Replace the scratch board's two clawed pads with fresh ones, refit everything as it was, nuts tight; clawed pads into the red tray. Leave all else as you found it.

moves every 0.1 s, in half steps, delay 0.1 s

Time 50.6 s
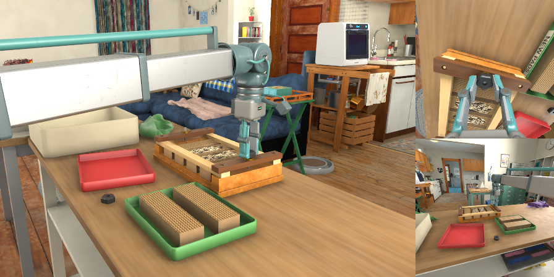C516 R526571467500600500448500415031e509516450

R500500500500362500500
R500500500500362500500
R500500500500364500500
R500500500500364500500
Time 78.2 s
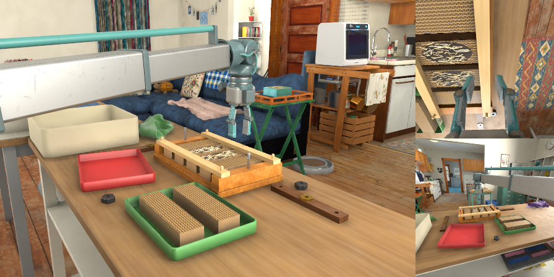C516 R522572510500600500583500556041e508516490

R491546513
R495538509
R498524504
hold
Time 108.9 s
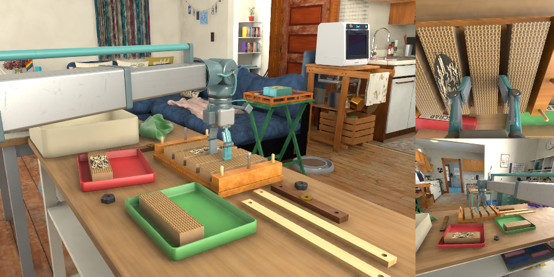C516 R508580493500600500556500417055e493525473

R448452538
R429472550
R429490550
R444500540
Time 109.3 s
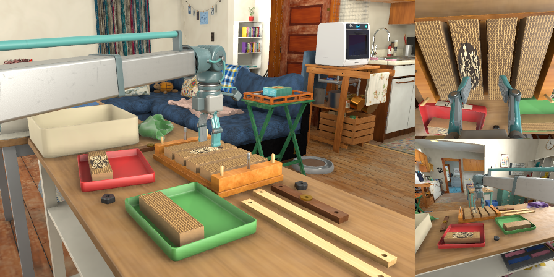C516 R499573500500600500556500417055e487517478

R468502521
R485502510
hold
hold
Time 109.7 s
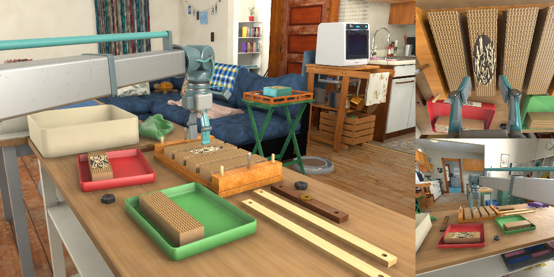C516 R493573504500600500556500417055e480517482

hold
R514516508
R525532516
R531544522
R524544518
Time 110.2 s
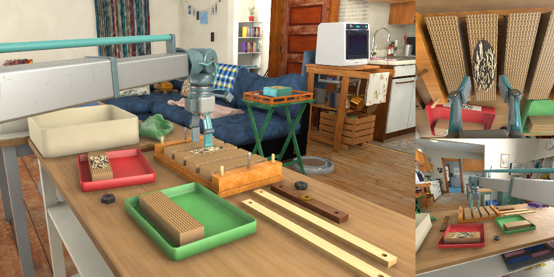C516 R496576505500600501556500417055e482519483

R515538510
R509532505
R504520502
hold
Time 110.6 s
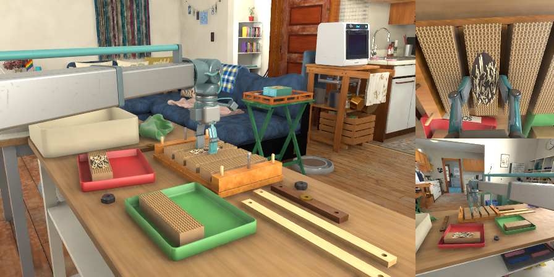C516 R499583507500600500556500417055e485526486

R500502500
R500500500500500500494
hold
hold
hold
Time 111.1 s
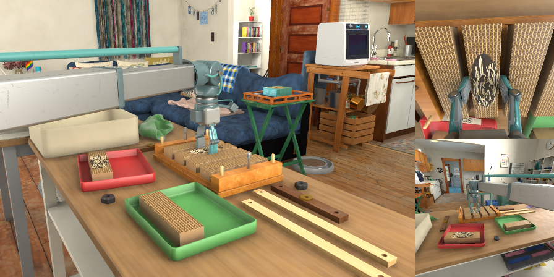C516 R499584507500600501556500417054e485527486

hold
hold
R500484500498500499497
R500464500
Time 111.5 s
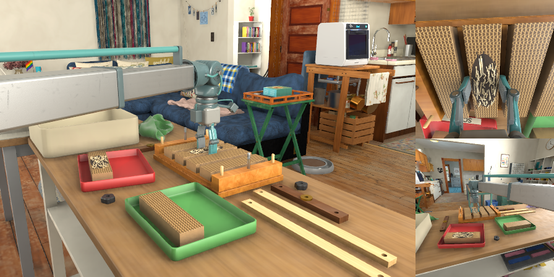C516 R499584507500600501556500417051e485527486

R500446500
R496438498500498500500
R481438492500486500500
R460442485499472502500
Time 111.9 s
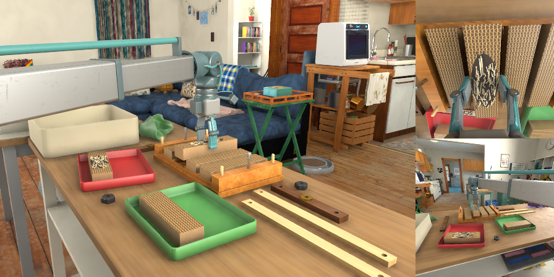C516 R499576507500600500556500417050e485520486

R433452473500452500500
R411464463500436500500
R399478456500426500500
R392488455500422500500
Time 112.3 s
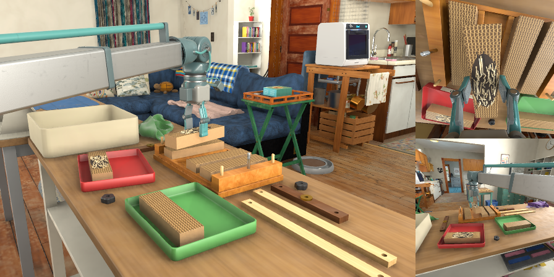C516 R489567503500600500575500434050e476512482

R392494455499422502500
R392500455499422502500
R392506455499422502500
R394510456500422500500
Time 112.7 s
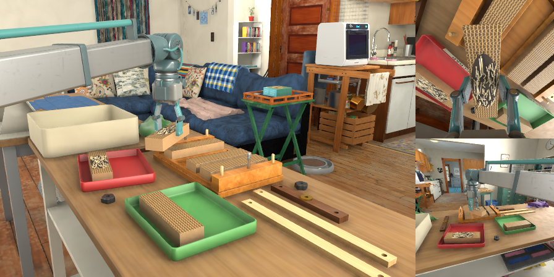C516 R467566494500600500598500482050e454511471

R398516458500426500500
R409522462500432500500
R429528471499448502500
R453528481499466502500
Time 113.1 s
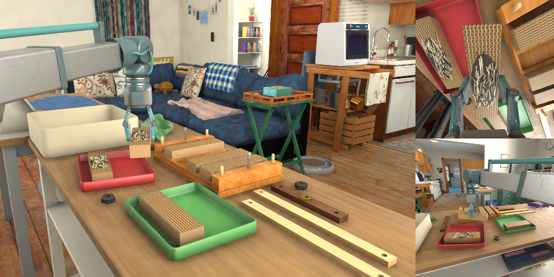C516 R452568488500600500598500521050e441513465

R475518491500482500500
hold
R498502499
hold
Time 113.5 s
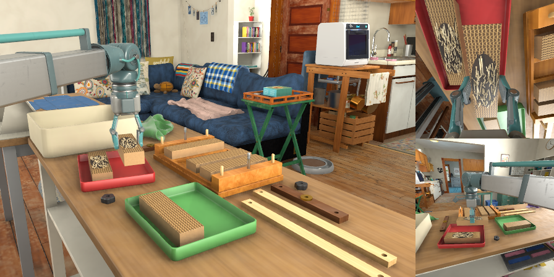C516 R445572485500600500593500537050e436516462

hold
R493506521
R483512543
R475526562
R474540564
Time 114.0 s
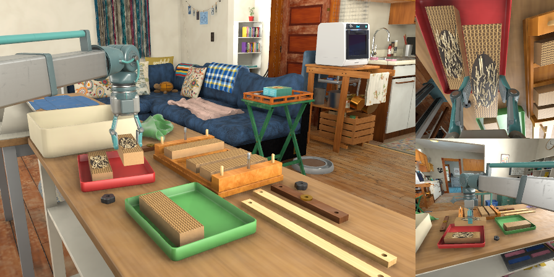C516 R444573490500600500593500536050e435517465

R482554545
R492562523
R497558505
R500546500
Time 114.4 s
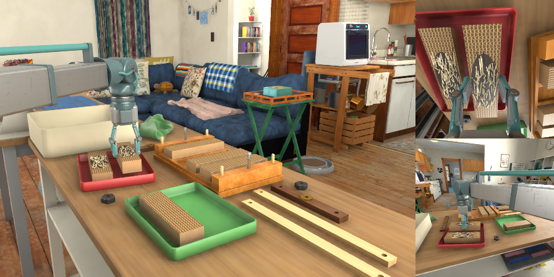C516 R441583497500600500593500536050e432525474

R500528500
hold
hold
R500502500500500500508
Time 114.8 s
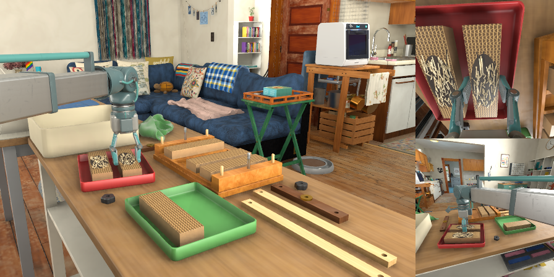C516 R441587497500600500593500536050e432530474

hold
hold
hold
hold
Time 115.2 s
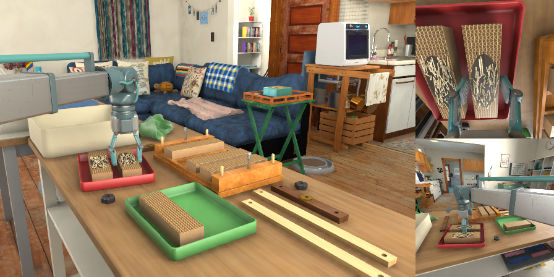C516 R441587497500600500593500536059e432530474

hold
R500480500
R502464496
R511454476
R526458448500496500500
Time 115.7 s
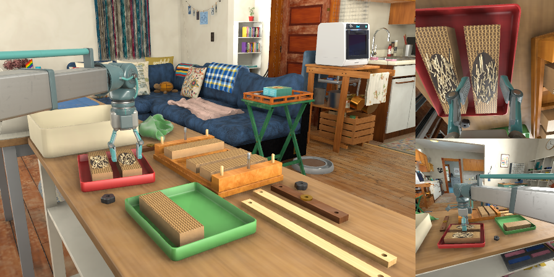C516 R441583497500600500593500536059e432528473

R544470410500494500500
R561478380500492500503
R568488362500490500500
R573496358500490500500
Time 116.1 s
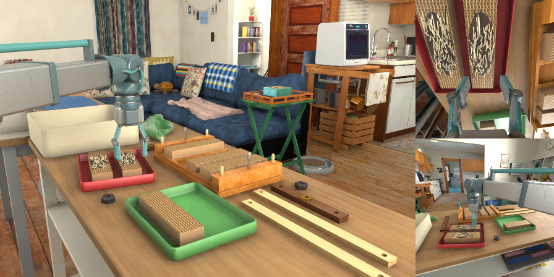C516 R449578481500600500592500540059e438522461

R573500358500490500500
R573502358500490500500
R571504357500490500500
R572506355498490499500
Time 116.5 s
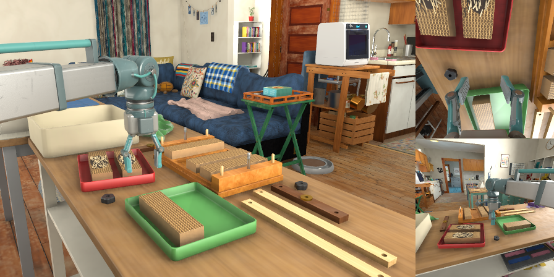C516 R462578455500600501589500546062e448522437

R571508357498490499500
R571508357498490499500
R568508364498490499500
R564508375498490499500
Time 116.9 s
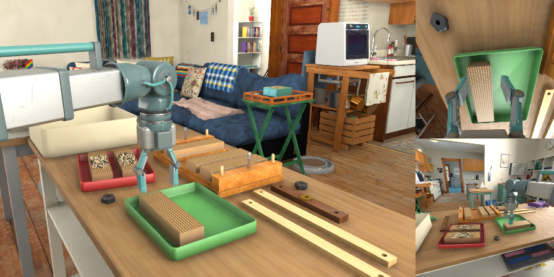C516 R475579430500600501586500551062e457523413

R549506402
R536504431498496499500
R518502462
R509502484500498500500
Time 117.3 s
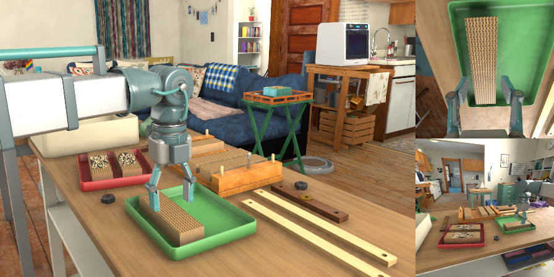C516 R483580413500600500584500554062e464524397

hold
hold
hold
R491512513
R484526525
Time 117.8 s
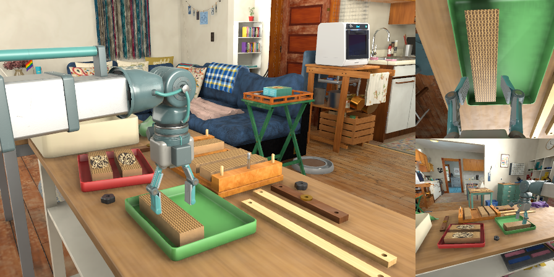C516 R484581412500600500583500555062e465524395

R482536529
R486536522
R492524510
hold
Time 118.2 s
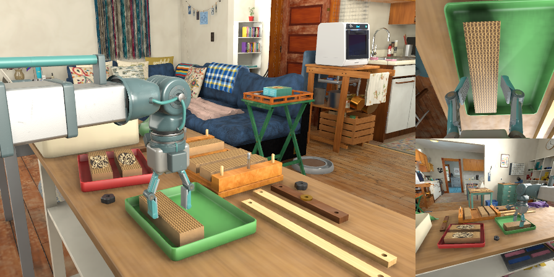C516 R481586416500600500583500555062e463528399

hold
R500502500500500500487
hold
hold
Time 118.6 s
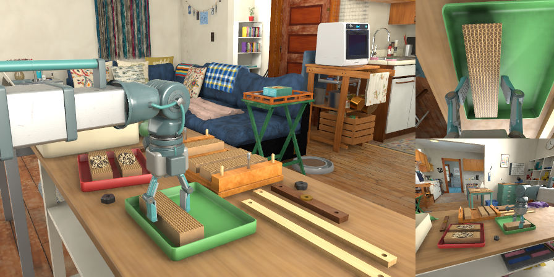C516 R481587417500600500583500555061e463530399

hold
hold
hold
R500482500500500500497
R499466502
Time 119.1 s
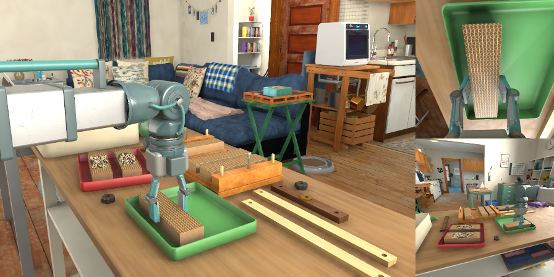C516 R481587417500600500583500555051e463530399

R500448504500502500500
R500444512500506500500
R507448538500520500500
R509456567500534500500
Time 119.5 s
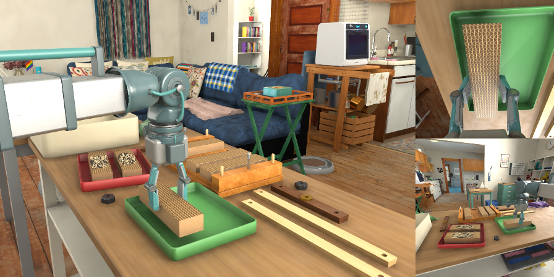C516 R481580417500600500584500554051e463524400

R514466596500550500500
R514474612500558500500
R515480620500562500500
R516486621500562500500
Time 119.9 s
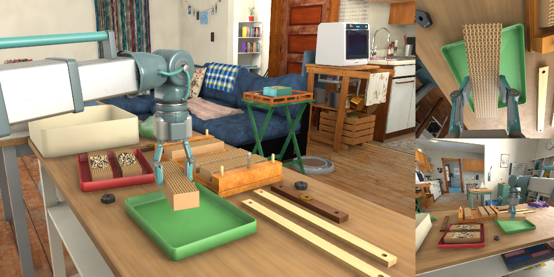C516 R483573432500600500595500530050e466518413

R515490622500562500500
R518492621500564500500
R515492622500564500500
R516494621502564501500
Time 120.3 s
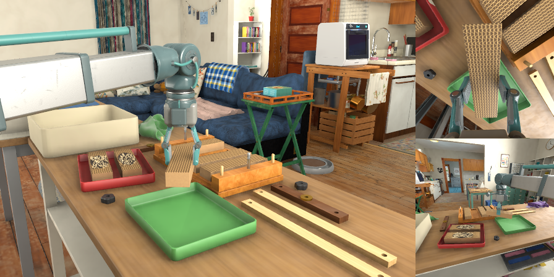C516 R485571453500600499600500493050e470516434

R515496622502564501500
R516498621502564501500
R515498622500564500500
R516498621500562500500
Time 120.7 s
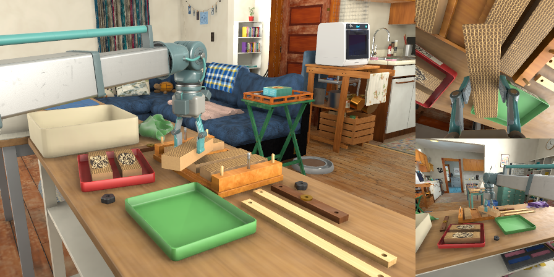C516 R488570475500600500589500455050e474515454

R515498615501558498500
R514500603501554498500
R511500581501542498500
R507500558502530501500
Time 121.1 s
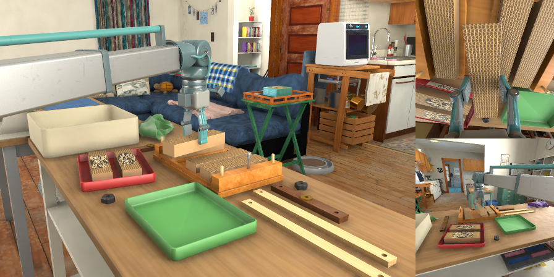C516 R491570495500600500567500426050e478514474

R503500531502516501500
hold
R502500501500502500500
hold
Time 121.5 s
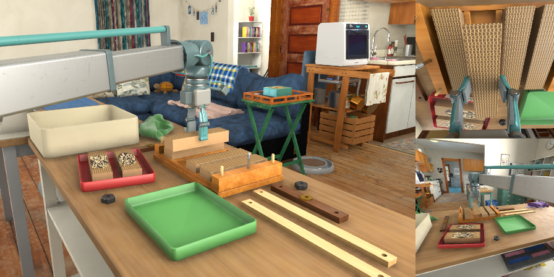C516 R492570503500600500557500418050e479514482

hold
R500500500
R504500502
R518506512
R535514524
R538534527
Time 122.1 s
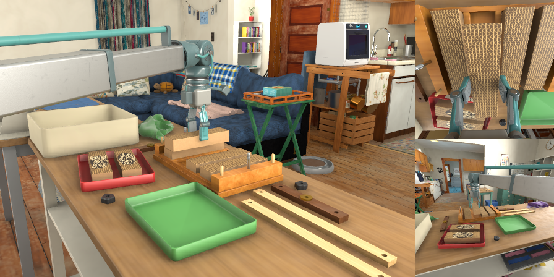C516 R494570504500600500556500417050e482515483

R530550521
R515556510
R506552506
R502542501
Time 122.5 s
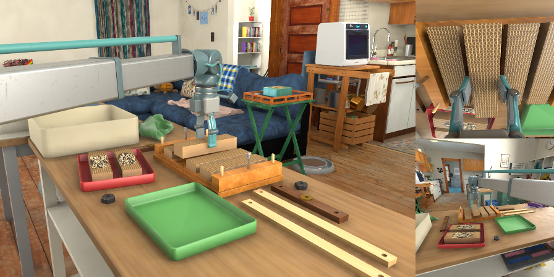C516 R499577507500600500556500417050e485521486

R500530500
R500518500
hold
hold
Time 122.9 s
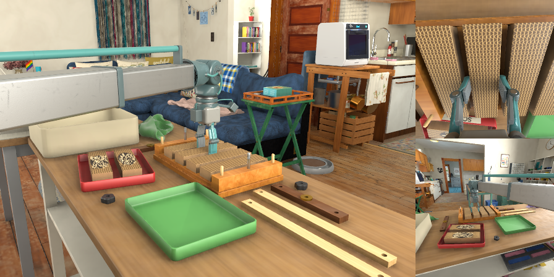C516 R499584507500600500556500417050e485527486

hold
R500502500500500500504
hold
hold
hold
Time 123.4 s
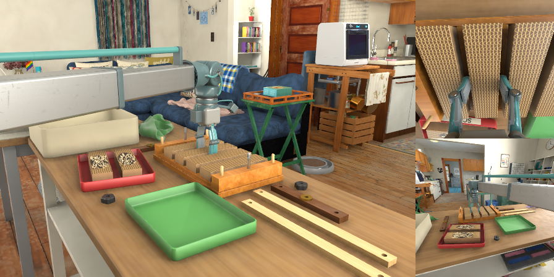C516 R499584507500600500556500417055e485527486

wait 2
R500480500
R499460497
R507438483500494500500
R518428462500484500500
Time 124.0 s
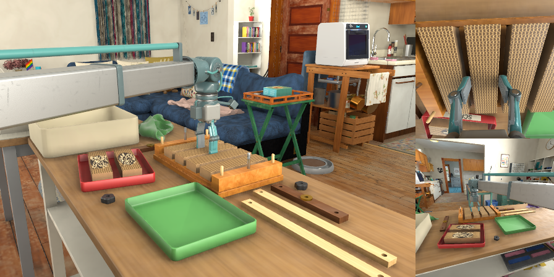C516 R499580507500600500557500418055e485525486

R534430430500470500500
R547442401500458500496
R557458383500448500500
R561474376500446500493
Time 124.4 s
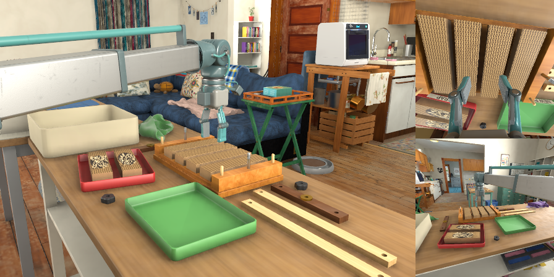C516 R505568494500600500571500430055e489514476

R562486374500444500500
R561492372500444500500
R561496372498444499497
R561502372498444499495
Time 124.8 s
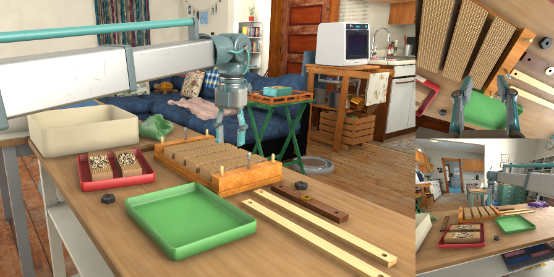C516 R516566472500600501591501458046e498511456

R560508373498444499500
R560512373500444500500
R560516373500444500500
R562518374500444500500
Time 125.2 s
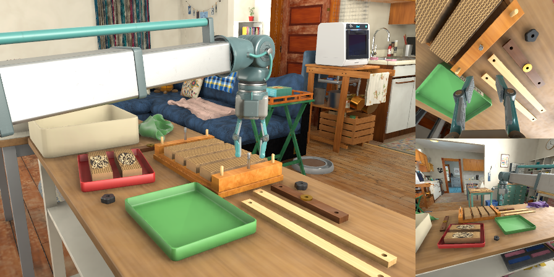C516 R526567449500600500600500491043e507512435

R562524374498444499500
R561528376498446499500
R558536377498446499500
R557542379500448500500
